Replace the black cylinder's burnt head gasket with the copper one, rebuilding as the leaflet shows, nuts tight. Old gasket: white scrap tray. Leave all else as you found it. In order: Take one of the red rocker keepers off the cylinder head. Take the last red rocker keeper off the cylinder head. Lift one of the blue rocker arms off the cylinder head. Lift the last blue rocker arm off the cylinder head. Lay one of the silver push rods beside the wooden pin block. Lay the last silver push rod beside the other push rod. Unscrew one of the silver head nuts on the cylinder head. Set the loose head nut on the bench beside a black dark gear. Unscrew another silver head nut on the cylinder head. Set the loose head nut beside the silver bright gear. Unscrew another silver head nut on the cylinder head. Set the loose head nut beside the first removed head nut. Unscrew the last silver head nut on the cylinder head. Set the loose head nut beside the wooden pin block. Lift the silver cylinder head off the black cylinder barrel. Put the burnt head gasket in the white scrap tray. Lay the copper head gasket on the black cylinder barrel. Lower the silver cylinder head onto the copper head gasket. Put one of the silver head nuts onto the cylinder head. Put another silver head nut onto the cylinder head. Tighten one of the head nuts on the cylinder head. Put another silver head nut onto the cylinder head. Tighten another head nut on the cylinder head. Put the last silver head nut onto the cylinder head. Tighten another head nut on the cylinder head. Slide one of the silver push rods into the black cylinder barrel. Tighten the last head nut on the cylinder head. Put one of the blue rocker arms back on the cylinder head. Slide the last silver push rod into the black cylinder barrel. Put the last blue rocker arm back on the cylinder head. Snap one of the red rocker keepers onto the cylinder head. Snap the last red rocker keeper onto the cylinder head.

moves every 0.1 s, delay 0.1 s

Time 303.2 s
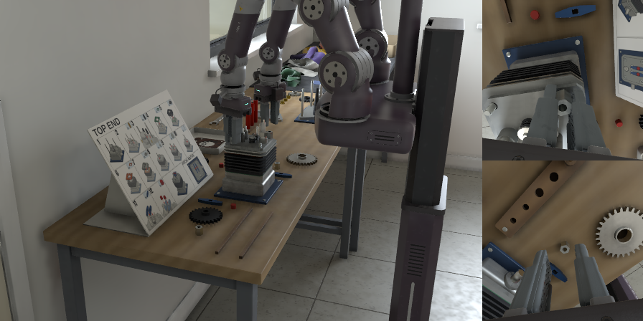C522 R524643686500600500574500567028e549521679 L494635628499600500431499573016e520516609

R514537478500474501500 L501499500500557499500
R512536483500485501500 L501499500500556500500
R508529490500492501500e492526495 L501499500500553500500e499500500
R504516495500496501500e499515497 L501499500500533499500
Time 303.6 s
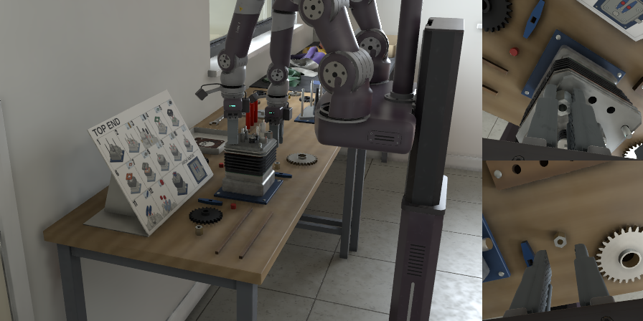C522 R529657678500600500538500592028e542532675 L494635628499600500510500599016e520516609

R502504498e500505500
Re500500501 L501499500500502500500
Le497500501
hold
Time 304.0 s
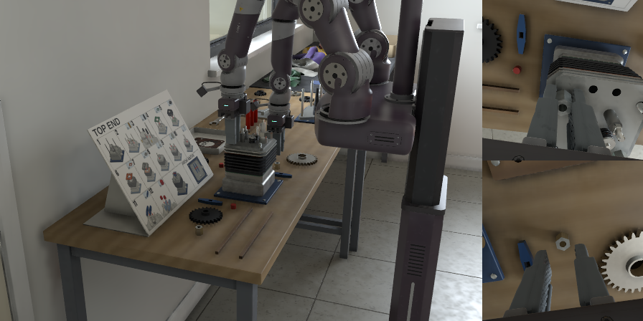C522 R530662676500600500535500594028e542536674 L494636628499600500539500592016e520516609

hold
hold
hold
R501511500e498511501 L501499499500496500510e499500500
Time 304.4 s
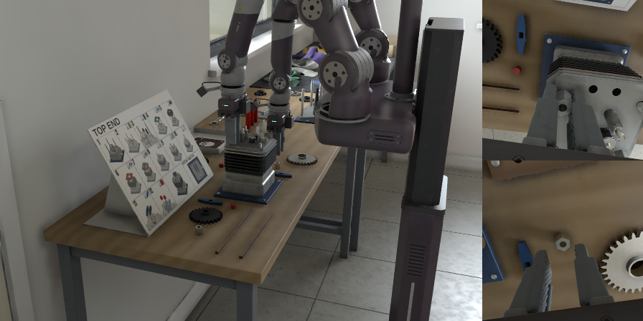C522 R530662676500600500535500594028e541536674 L494636628499600500539500592016e520516609

R501522501500501500500 L501499499500488500509
R501524501 L501499499499470500500
R501521500 L501499500499453500500
R501516499500500500500 L502499500500445500500
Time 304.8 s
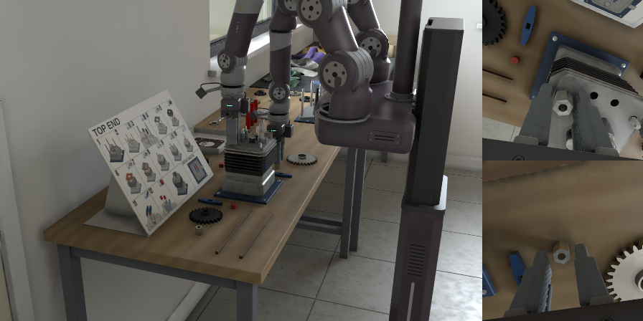C522 R530671677500600500536500593028e539543675 L494635628500600500508500600025e520516609

R502510499 L502499499500444500500
R501504499 L501500499500444500500
R501501500500500500472 L501500500500443501500
L501499500499443501500
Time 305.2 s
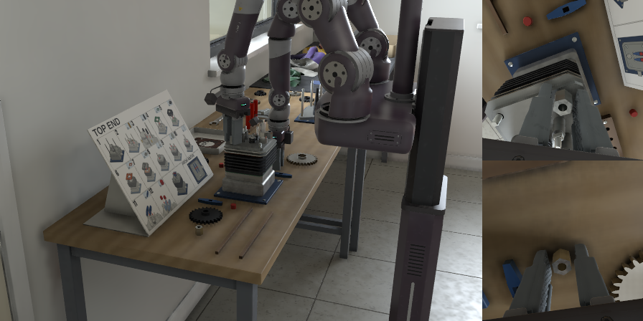C522 R530675677500600500536500593028e538548675 L494636628500600500430500571025e520516609

R501499500 L501499500500444500500
L501499499500444500500
L501499499500443500500
L501499500500443500500
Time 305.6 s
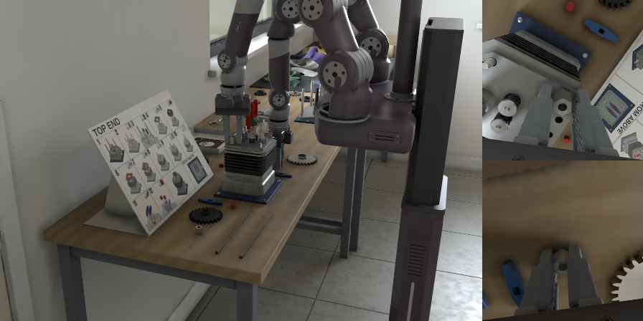C522 R530675677501600500536500593016e538548675 L494635628500600500400500493025e520516609

L501500500500443500500
L501500500500444500500
L500499500499444500500
L500499499499443501500
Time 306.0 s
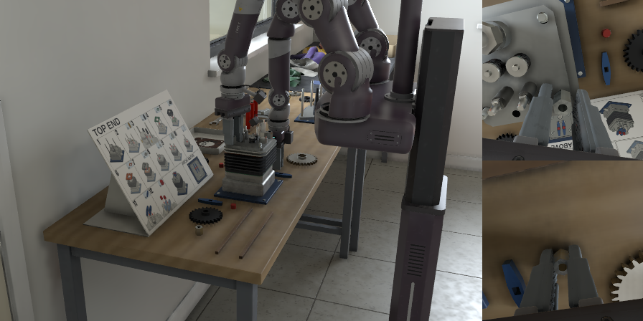C522 R530675677501600500536500593016e537548675 L494636628500600500440500420025e520516609

L501499499500443501500
L502499500500443501500
L501499500500444500500
L501499500500444500500
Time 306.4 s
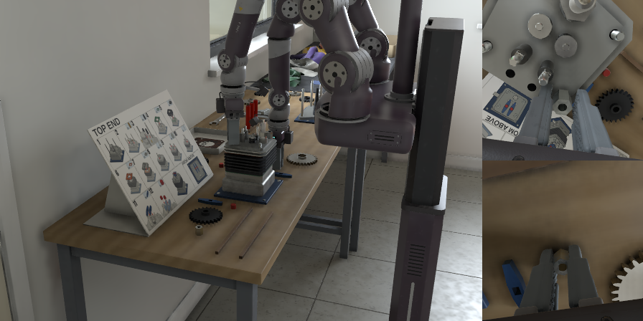C522 R530675677501600500536500593016e537548675 L494635628500600499522500402025e520516609

L501499499500443501500
L501499499500443501500
L501499500500444500500
L501499500500444500500
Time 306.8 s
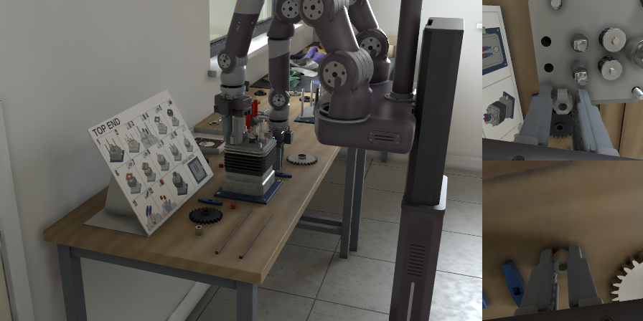C522 R530675677501600500536500593016e537548675 L494635628500600500588500453025e520516609

L501500499500448501488
L501500499500471501500
L501499500500499500500
L501499500500527500500
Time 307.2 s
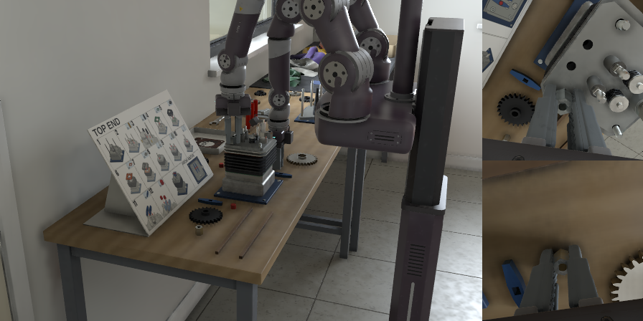C522 R530675677501600500536500593016e537548675 L494635628500600500600500508017e520516609

L501499500500547500496
L501499500500555500500
L501499500500557499500
L501499500500557499500
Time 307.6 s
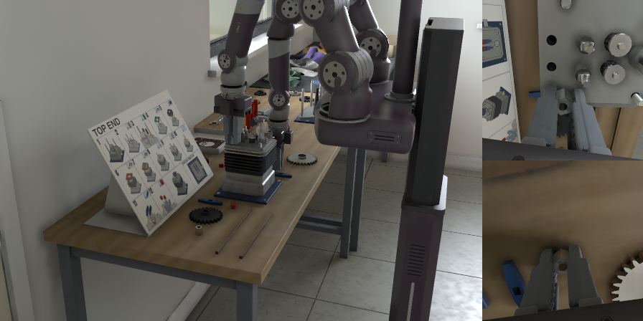C522 R530675677501600500536500593016e537548675 L494635628499600500582500442017e520516609

L501499500500556499500
L501499500500556499500
L501499500500556499500
L501499500500557499500
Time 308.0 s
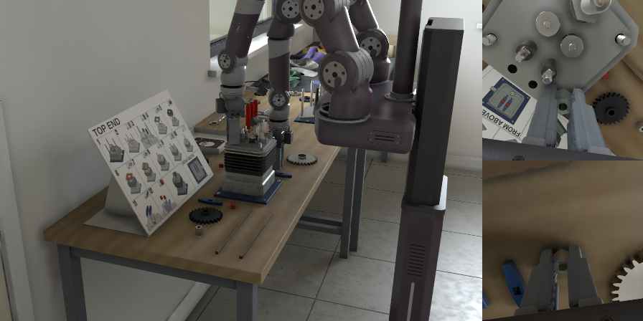C522 R530675677501600500536500593016e537548675 L494636628499600500510500400017e521516609

L501499499500557499500
L501499499500556499500
L501499499500556499500
Re501500500 L501499499500557499500e497498502
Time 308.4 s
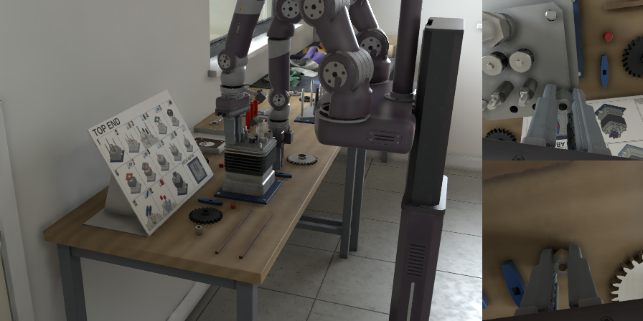C522 R530675677500600500536500593016e537548675 L494636628499600500431500428017e520517609

L501499499500557500500
L501499499500556500500
L501499499500556500500
L501499499500557500500
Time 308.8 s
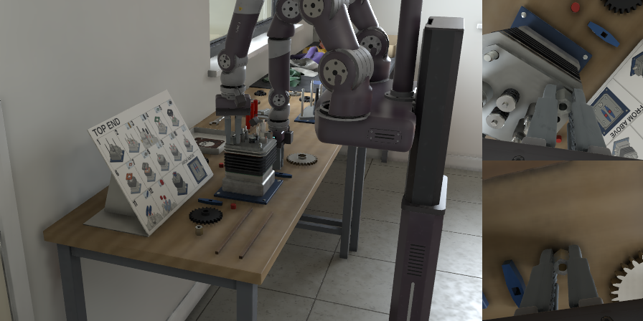C522 R530675677500600500536500593016e537548675 L494636628499600500400499505017e520516609

L501499499500557499500
L501499499500556499500
L501499499500556500500
L501499499500557500500
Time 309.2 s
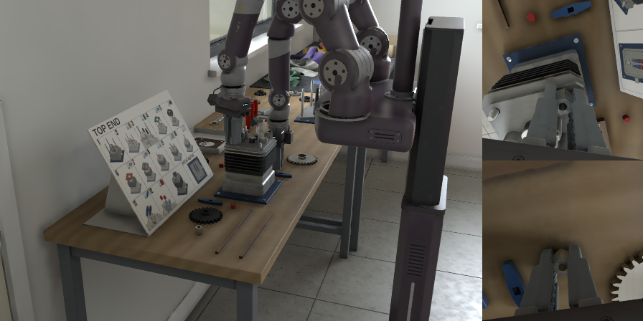C522 R530675677500600500536500593016e537548675 L494636628500600500439500579017e520516609

L500498499500557499500
L500498499500556499500
L500498499500552500500
L500498500500533500500
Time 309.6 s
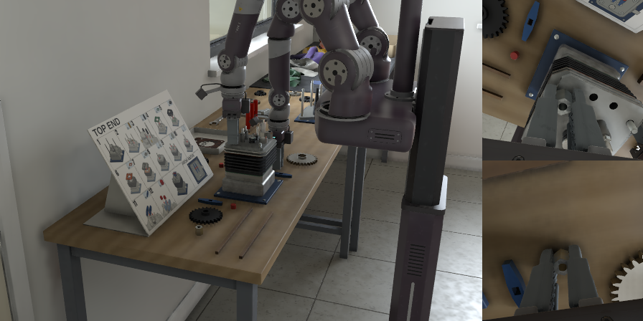C522 R530675677500600500536500593016e537548675 L494636628500600500519500598017e520516609

hold
hold
L500498500500500500500
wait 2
R501488499 L500498500500496500510
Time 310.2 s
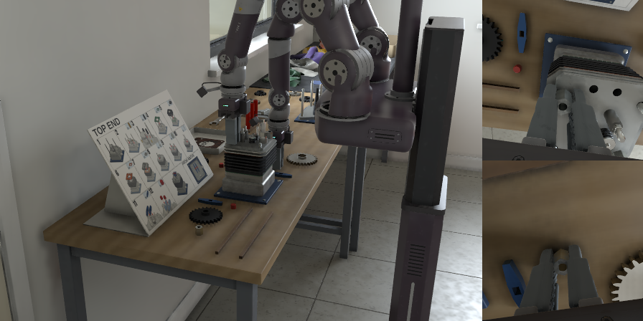C522 R530675677500600500536500593016e537548675 L494636628500600500538500593017e520516609

R500476500 L500498500500489500508
R498467502500501500500 L502499499500470500500
R496463503500502500500 L502500499500454500500
R495464504500502500500 L501499499500453500500
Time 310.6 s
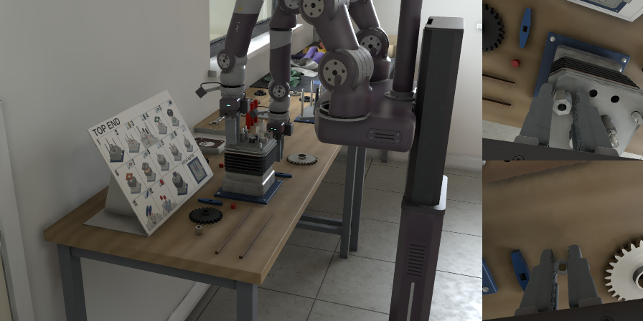C522 R529666677500600500536500593016e540540675 L494635628500600500516500599025e520516609

R494468504500503500500 L501499499500459500500
R493470505 L501499500499464501500
R494475504500502500500 L501499500499470501500
R496481504 L501499500500477500500
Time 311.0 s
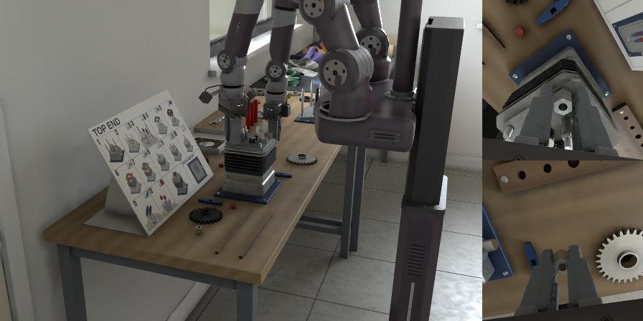C522 R527651679500600500539500592016e546527675 L494635628500600500454500589025e520516609

R497484503500502500500 L501500499500480500500
R497485502 L501500499500480500500
R496484502500501499500 L501499500500480500500
R496480503500502499500 L501499500500476500500
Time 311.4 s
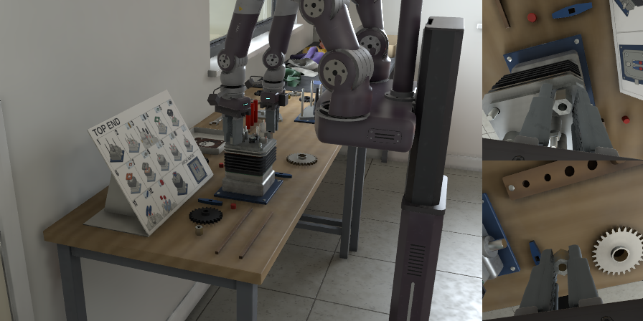C522 R525644681499600500542500591016e550522675 L494636628500600500427500568025e520516609

R492469505500503500500 L501499500500463501500
R491462507500504500500 L501499499500450501500
R492466506500504500500 L501499499500444500500
R494476504500503500500 L501499499500443500500
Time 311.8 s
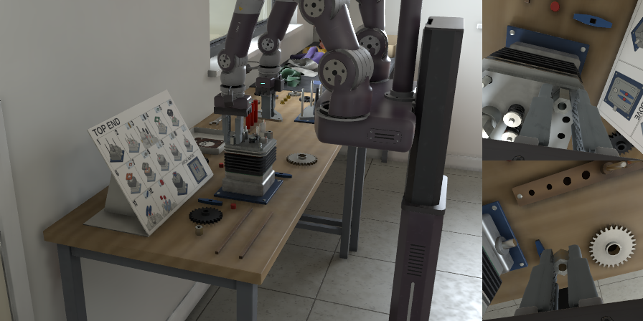C522 R522632683500600500546500589016e556514675 L494635628500600500402500520025e520516609

R497488502500502500500 L501499500500443500500
R499496500 L501500500500444500500
L501500500499444500500
L501499499499443500500
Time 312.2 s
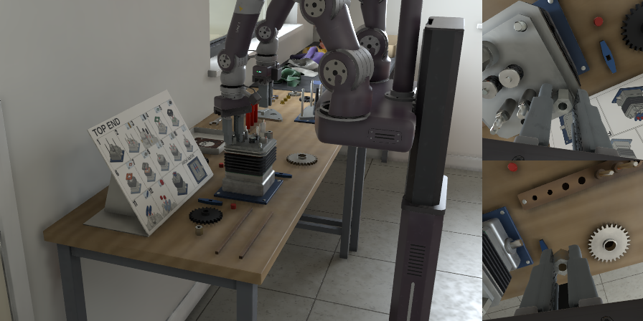C522 R520625684500600500549500587016e559511675 L494636628500600500421500439025e520516609

L501499499500443501500
L501499499500443501500
L501499500500444500500
L500499500500444500500
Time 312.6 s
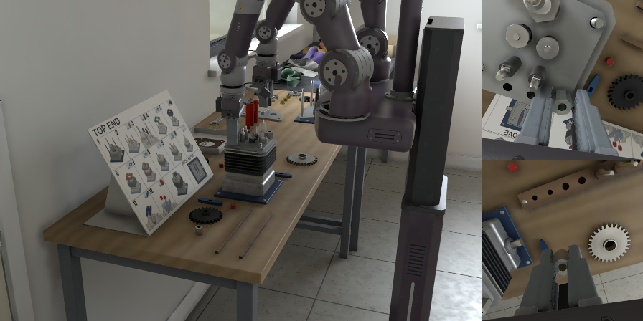C522 R520625684500600500549500587016e559511675 L494636628500600500496500400025e520516609

L500499500500443501500
L501499500500443501500
L501499499500444500500
L501499499500444500500
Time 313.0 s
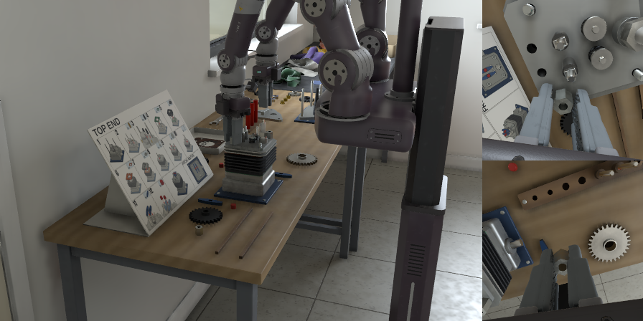C522 R520625684500600500549500587016e559511675 L494635628500600500573500431025e520516609

L501499500500443501500
L501499500500451501488
hold
L501500499500505500500
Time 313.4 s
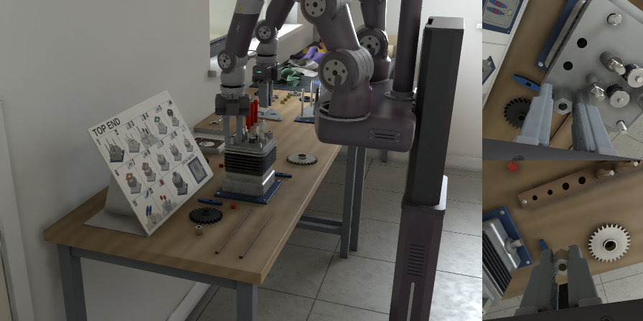C522 R520625684500600500549500587016e559511675 L494635628500600500600500506019e520516609

L501500499500533500500
L501500499500550500500
L501500499500556499500
L501500499500557499500
